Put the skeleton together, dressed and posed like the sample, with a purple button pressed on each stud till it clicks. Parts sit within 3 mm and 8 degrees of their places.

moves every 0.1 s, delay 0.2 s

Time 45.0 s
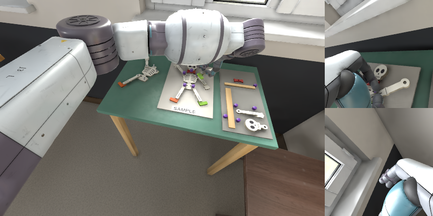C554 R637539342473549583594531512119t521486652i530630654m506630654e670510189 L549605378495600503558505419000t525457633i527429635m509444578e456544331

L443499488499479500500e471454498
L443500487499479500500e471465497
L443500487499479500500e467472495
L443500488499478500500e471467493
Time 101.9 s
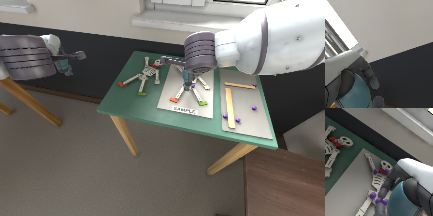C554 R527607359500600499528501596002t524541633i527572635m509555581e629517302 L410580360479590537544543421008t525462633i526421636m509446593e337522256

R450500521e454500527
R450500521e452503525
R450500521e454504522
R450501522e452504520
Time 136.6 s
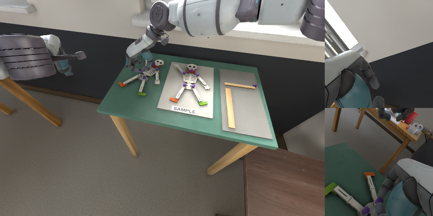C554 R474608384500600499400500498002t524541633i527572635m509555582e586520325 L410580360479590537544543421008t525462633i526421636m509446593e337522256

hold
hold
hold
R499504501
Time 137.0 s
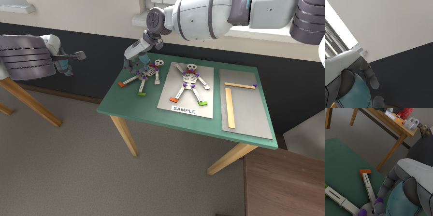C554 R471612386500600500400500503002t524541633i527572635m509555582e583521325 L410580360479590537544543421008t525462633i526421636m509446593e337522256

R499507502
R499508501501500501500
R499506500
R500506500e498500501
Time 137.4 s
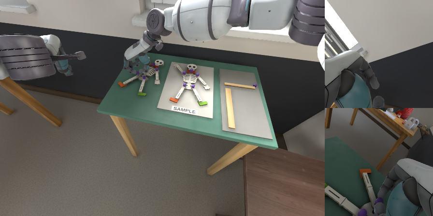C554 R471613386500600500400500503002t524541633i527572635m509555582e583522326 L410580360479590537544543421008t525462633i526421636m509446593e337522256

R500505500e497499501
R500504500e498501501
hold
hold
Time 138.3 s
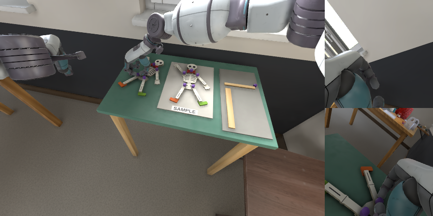C554 R471616386499600501400499503002t524541633i527572635m509555582e583523326 L410580360479590537544543421008t525462633i526421636m509446593e337522256

Rt500499500i500502500
Rt500499500
Rt500495500i499505500
Ri499506500
Rt500497500
Rt501500500
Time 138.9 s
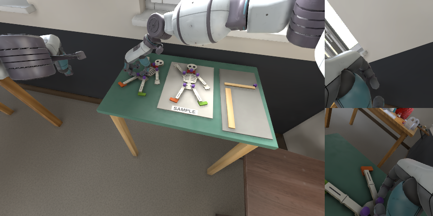C554 R471616386499600501400499503006t524538633i527575635m509555582e583524326 L410580360479590537544543421008t525462633i526421636m509446593e337522256

R500496500i500502500m500500502
R500488500t500501500i500501500m500499506
R509479499500501500500t500499500i500502500m500500508
R525474497500504500500m500500507e524478491
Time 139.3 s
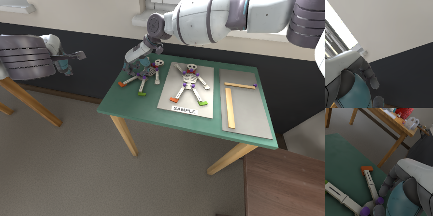C554 R471616386499600501400499503011t525536633i526580635m509555582e583523326 L410580360479590537544543421008t525462633i526421636m509446593e337522256

R542478496499506500500m500500505e538476485
R552487495499508500500m500500503e544481482
R556498494499508500500m500500502e545489481
R556500495500509500500e545491479
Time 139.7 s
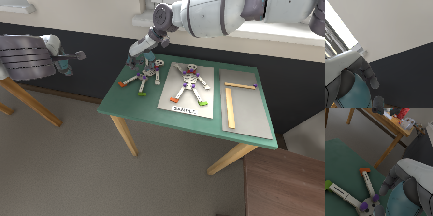C554 R479607385500600501400499507012t525535633i526582635m509554591e592516322 L410580360480590537544543421008t525462633i526421636m509446593e337522256

R556501494500509500500e544491477
R556501493500508500500e542492475
R556499494499508500500e540492474
R556501494499508499500e539495473
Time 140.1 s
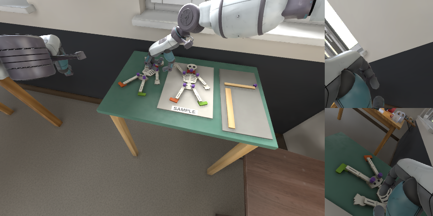C554 R502607383499600501402499519013t525535633i526582635m509554592e610512314 L410580360480591537544543421008t525462633i526421636m509446593e337522256

R556500495499509499500e537495472
R555499495500509500500
R556500494499509500500e540509468
R556500494500508500500e539512467
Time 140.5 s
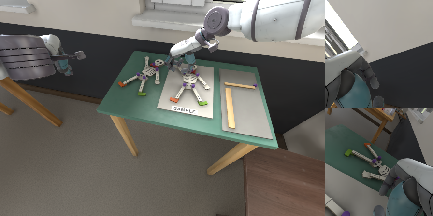C554 R524606380500600501405499530013t525535633i526582635m509554592e626509303 L410580360480590537544543421008t525462633i526421636m509446593e337522256

R557501494500508499500e535507467 Le500500499
R556500494500508499500e533509466
R556501493499509499500e532515465
R556499495499509500500e530513464
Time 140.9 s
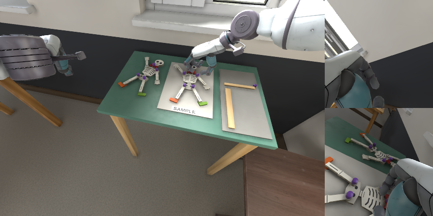C554 R547607378499600501409499542013t525535633i526582635m509554592e641513289 L410580360480590538544543421008t525462633i526421636m509446593e337522256

R557501494499509500500e526509465
R556499495500508500500e523505466
R555500494500508500500e520505468
R555500495500508500500e521511466
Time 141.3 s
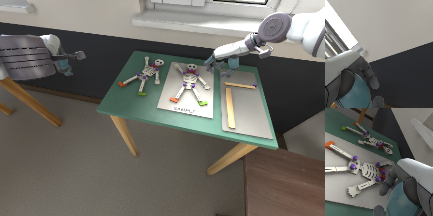C554 R569606375500600500415500552013t525535633i526582635m509554592e653517275 L410580360480590537544543421008t525462633i526421636m509446593e337522256

R556500494500509499500e520515466
R557501494500509499500
R556501494500509500500
R555502495500509500500
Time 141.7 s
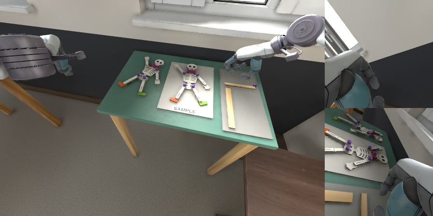C554 R592606373500600501422499562013t525535633i526582635m509554592e662521261 L410580360480590537544543421008t525462633i526421636m509446593e337522256

R548508495499507499500e508504481
R534515497499505499500
R519516499
hold
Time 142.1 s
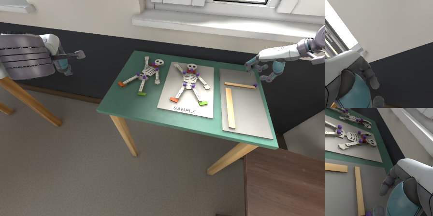C554 R613607370500600500429500571013t525535633i526582635m509554592e667525250 L410579360480590537544543421008t525462633i526421636m509446593e337522256

hold
hold
hold
R494505496
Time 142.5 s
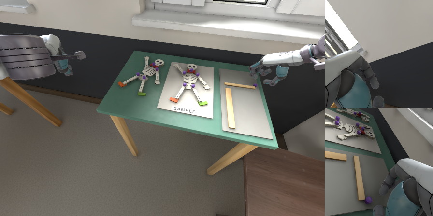C554 R618612370500600500431500572013t525535633i526582635m509554592e667526248 L410580360479590537544543421008t525462633i526421636m509446593e337522256

R490509492
R490512492
R494511496t500501500i500499500
R497511499
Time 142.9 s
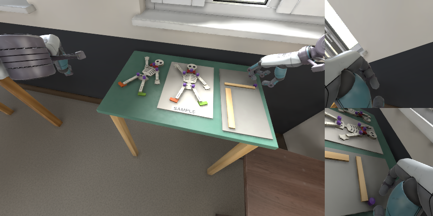C554 R616613368500600500431500572013t525535633i526582635m509554592e667527248 L410580360479590537544543421008t525462633i526421636m509446593e337522256

R499510500t500503499i500497499m500500497
R500506500t499500500i500499500m500500501
Rt499502500i500498500m500500499
Rt500502500i500498500m500500496
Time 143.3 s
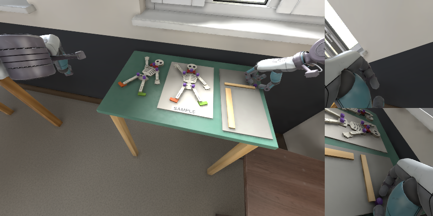C554 R615618367500600500431500572011t525536633i526581635m509554592e667528248 L410580360479590537544543421008t525462633i526421636m509446593e337522256

Rm500500496
Rt500502499m500500496
Ri500498500m500500496
Rt500502500
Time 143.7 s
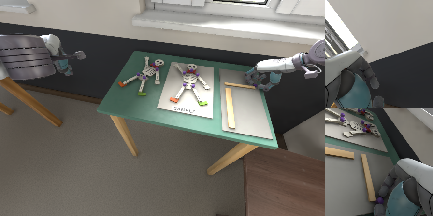C554 R615618367500600500431500572008t524538633i526578634m509554588e667528249 L410580360479590537544543421008t525462633i526421636m509446593e337522256

Rm500500496
Rt500502500i500498500m500500497
Rm500501497
Rt500502500i500498500m500501498
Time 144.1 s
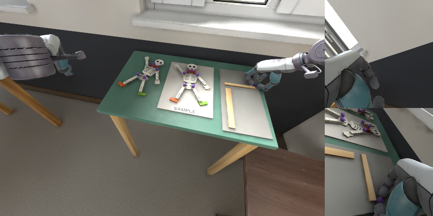C554 R615618367500600500431500572005t524540632i527577634m509554584e667528248 L410580360479590537544543421008t525462633i526421636m509446593e337522256

hold
Rt500502500
Ri500498500
Rt500502499
hold
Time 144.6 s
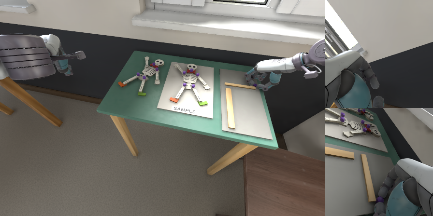C554 R615618367500600500431500572003t524542632i527575634m509555581e667528248 L410580360479590537544543421008t525462633i526421636m509446593e337522256

Rt500502499i500498500
hold
hold
R500498500t500503500
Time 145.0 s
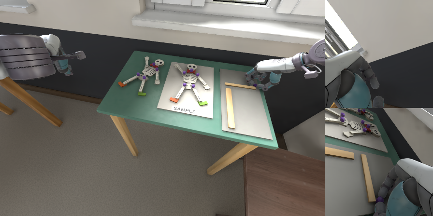C554 R615618367500600500431500572002t524542632i527574634m509555581e667528248 L410580360479590537544543421008t525462633i526421636m509446593e337522256

R500494500
R500488500
R497483501500501500500t501503499i501497499
R485476504500504500500e499490503
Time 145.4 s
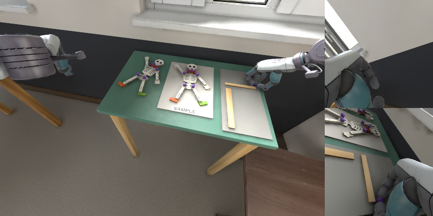C554 R615617367500600500431500572002t524543633i527574635m509555581e667528248 L410580360479590537544543421008t525462633i526421636m509446593e337522256

R471472508500507500500e497485509
R457479511500509500500e494487517
R449492513500511500500e491492524
R445501514500512500500e487493531
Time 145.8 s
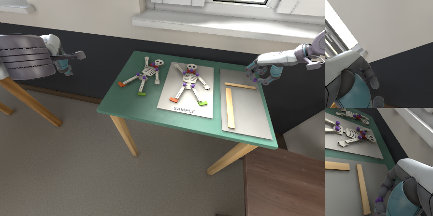C554 R609609369500600500434500576001t524543633i527574635m509555581e667525249 L410580360479590537544543421008t525462633i526421636m509446593e337522256

R445501516500513500500
R445499515500513500500
R445500514500513500500
R445500514501513500500e475489540
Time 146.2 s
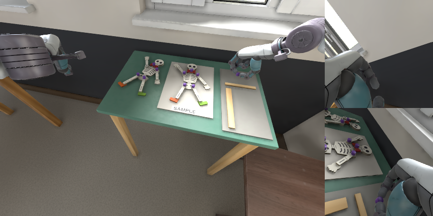C554 R588606374500600500447500585001t524543633i527574635m509555581e662521260 L410580360479590537544543421008t525462633i526421636m509446593e337522256

R445500515501513500500e472490542
R445499515501513500500e469494543
R445500515500512500500e468496542
R445501515500512500500e464498542 Le500502500
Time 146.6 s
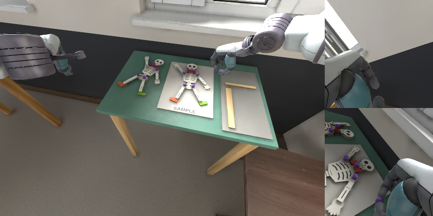C554 R567606380500600500463501593001t524543633i527574635m509555581e652516276 L410580360479590537544543421008t525462633i526421636m509446593e337522256

R445500515501513500500e460499542
R445499515501513500500e457498541
R445500514501513500500e454500540
R445499515500512500500e452501538
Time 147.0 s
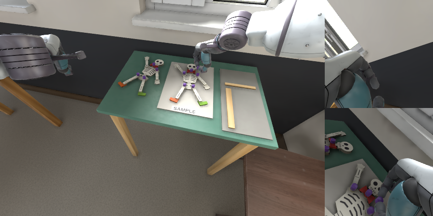C554 R544606386500600499480501598001t524543633i527574635m509555581e638516294 L410580360479590537544543421008t525462633i526421636m509446593e337522256

R445501514500512500500e449501536
R446500515500512500500e446501534
R445500515501513500500e443502532
R445500515501513499500e441502529
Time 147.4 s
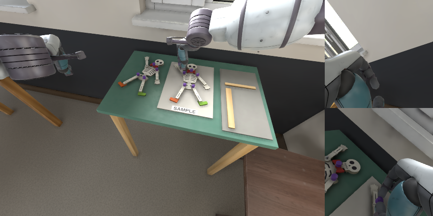C554 R523606392500600499497501600001t524543633i527574635m509555581e619516309 L410580360479590537544543421008t525462633i526421636m509446593e337522256

R445500515501512499500e440505526
R445501515501512500500e438506523
R448505513501512500500e440508519
R459511510501509500500e451511514
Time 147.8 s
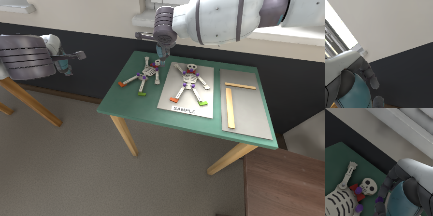C554 R501606399500600499515501599001t524543633i527574635m509555581e596517321 L410580360479590537544543421008t525462633i526421636m509446593e337522256

R474516507501506500500e466512509
R489514504
hold
R501500500500500500500
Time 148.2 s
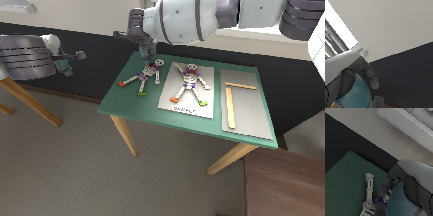C554 R484610403500600500528500596001t524543633i527574635m509555581e576521327 L410580360479591537544543421008t525462633i526421636m509446593e337522256

hold
hold
R498504501
R497506501
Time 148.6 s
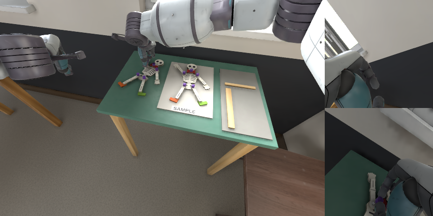C554 R483611403500600500529500596001t524543633i527574635m509555581e575521327 L410580360479590537544543421008t525462633i526421636m509446593e337522256

R498506501
R499504500
R500503500
R500504500
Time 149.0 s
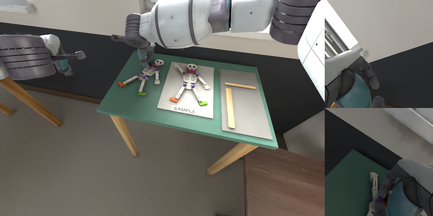C554 R482613403500600500528500596001t524543633i527574635m509555581e574523328 L410580360479590537544543421008t525462633i526421636m509446593e337522256

R500505500
R500506500
R500504500
hold
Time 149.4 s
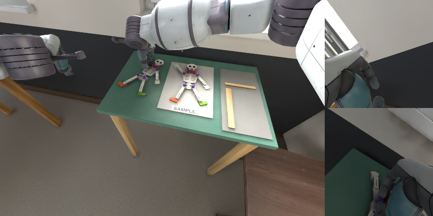C554 R482615404500600500528500596001t524543633i527574635m509555581e573524328 L410580360479590537544543421008t525462633i526421636m509446593e337522256

hold
Rt501501500i500498500
Rt500499500i500499500
Ri500501500
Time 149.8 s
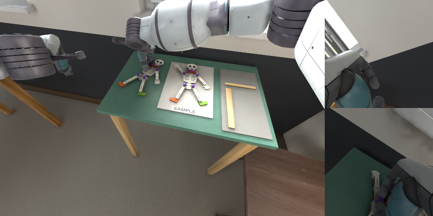C554 R482616404500600500528500596001t524543633i527574635m509555581e573524328 L410580360479590537544543421008t525462633i526421636m509446593e337523256

hold
Rt500499500i500502500
Ri500502500
Rt500496500i500504500
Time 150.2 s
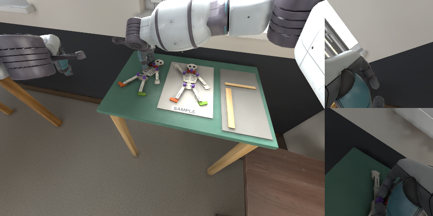C554 R482616404500600500528500596003t524541633i527575635m509555581e573524328 L410580360479590537544543421008t525462633i526421636m509446593e337522256

Rm500500501
Ri499503500m500499505
Ri499501500
R500496500 L494499499
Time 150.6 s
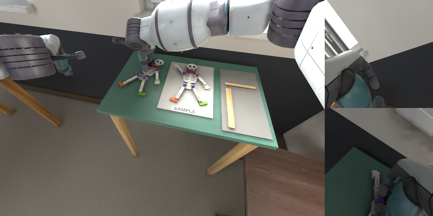C554 R482616403500600500528500596007t524539633i527578635m509555581e573524328 L410580360479590537544543421008t525462633i526421636m509446593e337522256

R500488500m500500502 L484496497
R500483499503500498500m500500503e499487499 L471493494
R499482497510500497500m500500505e498484499 L461489490
R498485495515500495500m500500505e496485499 L459489490
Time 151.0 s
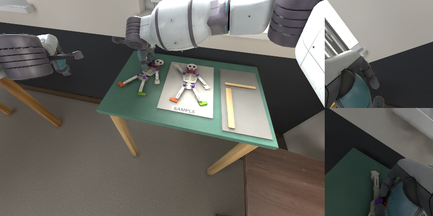C554 R482615403500600500528500596009t524537633i526579635m509554586e574524328 L408580360479591537544543421008t525462633i526421636m509446593e335523253

R499487496517500495500e496487499 L464491491
R498487497518500495500m500500502 L476494495500501500500
R499489497518500495500
R498488497517500495500 L497499500
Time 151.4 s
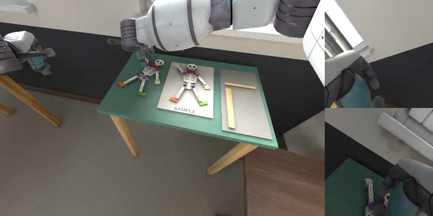C554 R482607403505598517528482594009t524537633i526579635m509554591e573518327 L392575356480591537544542421008t525462633i526421636m509446593e331529236

R499488497515500495500e497506501
R499492497511500496500e499514502 L500500500
R500497498506500498500
R500501500
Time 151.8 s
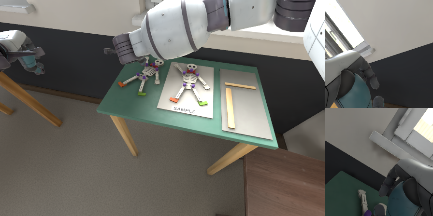C554 R482602403511591539526459588009t524537633i526579635m509554592e570516327 L389575356480591537543542420008t525462633i526421636m509446593e330530232

hold
hold
hold
hold
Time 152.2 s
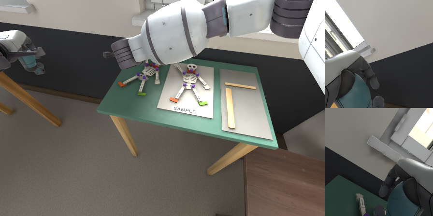C554 R482601403513589544525454585009t524537633i526579635m509554592e571519328 L389575356480591537543542420008t525462633i526421636m509446593e330530232

hold
R501501501
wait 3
Ri500501501
Rt515507503i499511504m500501507
Rt543526500i499544511m498513538
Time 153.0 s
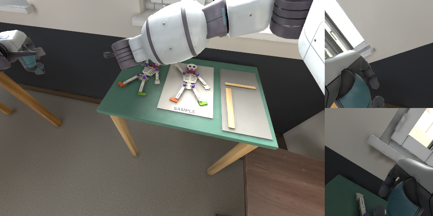C554 R482601403513589544525454585009t524537633i526579635m509554592e571519328 L389575356480591537543542420008t525462633i526421636m509446593e330530232

Rt558548486i504572502m496565562
Rt546565468i506577485m497618537
Rt513567458i510551479m500617500
Rt491548467i509523485
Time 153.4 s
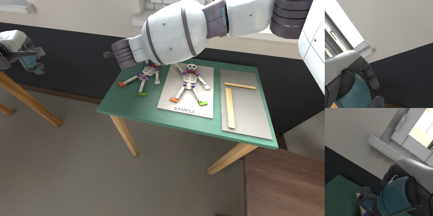C554 R482601403513589544525454585022t575568631i527636645m505586647e571519328 L389575356480591537543542420008t525462633i526421636m509446593e330530232

Rt493524480i506509492m501522485
Rt493505496i499492508m500501499
Rt496483511i490455528m499454521
Rt484465518i488413533m500395506
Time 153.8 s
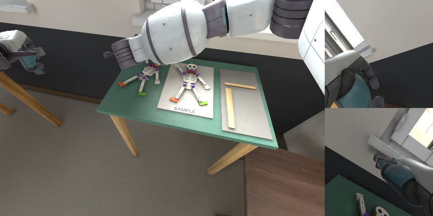C554 R482601403513589544525454585032t580625591i537672625m506682633e571519328 L389575356480591537543542420008t525462633i526421636m509446593e330530232

Rt471449513i493402518m502383465
Rt460446498i499433503m503420440
Ri501470496
Rt482481493i500493498
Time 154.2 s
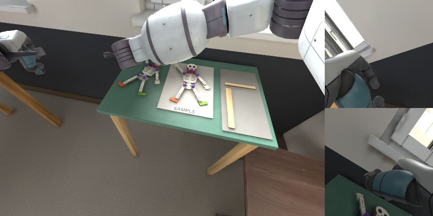C554 R482601403513589544525454585000t556586609i524581658m507567626e571519328 L389575356480591537543542420008t525462633i526421636m509446593e330530232

Rt491496494m500499495
R500501500t497498498
R499507499t498497499i501494499m500500499
R498513499
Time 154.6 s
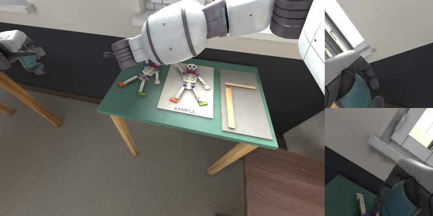C554 R482601403513589544525454585000t532558601i525565655m508554594e571519328 L389575356480591537543542420008t525462633i526421636m509446593e330530232

R499517499i501494499
R500515500i500499500e496506501
R500516500
R500516501
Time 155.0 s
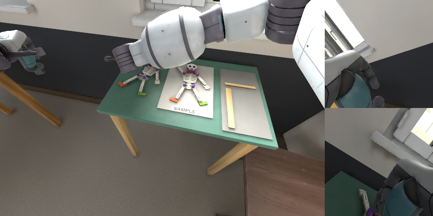C554 R481605403513589544525454585000t530555600i526560654m508554593e570522328 L389575356480591537543542420008t525462633i526421636m509446593e330530232

R501518501
R501519501i500498499e501519501
R501519501e501518501
R502517502i501496499e503514500
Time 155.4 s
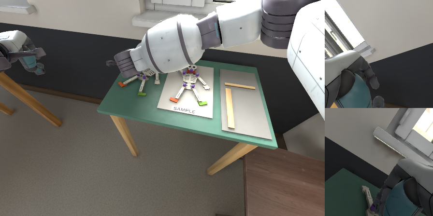C554 R481610403513588545525453585000t530555600i525562654m508554593e569525329 L389575356480590537543543420008t525462633i526421636m509446593e330530233

R502506502i501496499e504511500
R501495501i501495499e507502499
R501490501i501495498
R499486499i501494498
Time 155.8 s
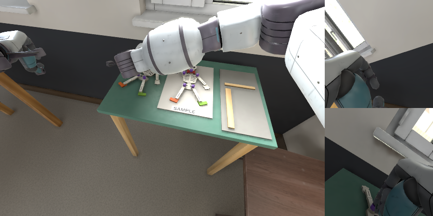C554 R481610403513588545525453585000t530555600i526563655m508554593e571529329 L389575356480591537543542420008t525462633i526421636m509446593e330530232

R493487486499500500500i500498499
R486488472498500500500i500501500e493493501
R482493463498500500500i500501500e490494501
R481498463498500500500i500501500e489496501
